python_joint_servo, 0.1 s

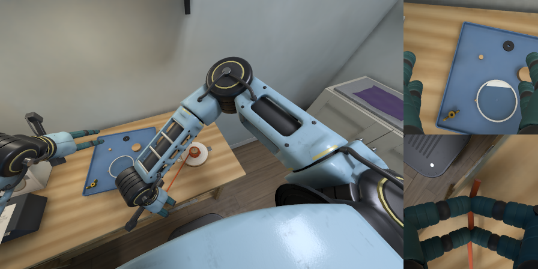R joints 98 -6 -115 109 -90 63 -109, 263 78 17, 0 0 -100, 74 67 0, 0, tips 19 -6 109, 19 6 108, -19 6 109, -19 -7 108. L joints 23 53 -16 133 -143 93 -45, 502 272 174, 64 6 -76, 9 -100 0, 112, tips 19 66 131, 19 -66 131, -19 -66 131, -19 66 131. Torso joints 662. Base. Camera 126 -29 553, 55 -22 -80, -36 -93 0
right.servo_j([1.718, -0.109, -2.008, 1.897, -1.575, 1.098, -1.906])
right.gripper.move(0.000)
right.move_thumb(0.019, -0.006, 0.109)
right.move_index(0.019, 0.006, 0.108)
right.move_middle(-0.019, 0.006, 0.109)
right.move_ring(-0.019, -0.007, 0.108)
left.servo_j([0.394, 0.918, -0.285, 2.314, -2.491, 1.629, -0.780])
left.gripper.move(0.112)
left.move_thumb(0.019, 0.066, 0.131)
left.move_index(0.019, -0.066, 0.131)
left.move_middle(-0.019, -0.066, 0.131)
left.move_ring(-0.019, 0.066, 0.131)
torso.move(0.662)
base.move(0.000, 0.000, 0.000)

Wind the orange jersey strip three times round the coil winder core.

right.servo_j([1.717, -0.131, -2.000, 1.890, -1.571, 1.102, -1.888])
right.move_thumb(0.019, 0.008, 0.095)
right.move_index(0.019, -0.013, 0.089)
right.move_middle(-0.019, -0.013, 0.088)
right.move_ring(-0.019, 0.012, 0.089)
left.servo_j([0.381, 0.927, -0.272, 2.322, -2.485, 1.624, -0.778])
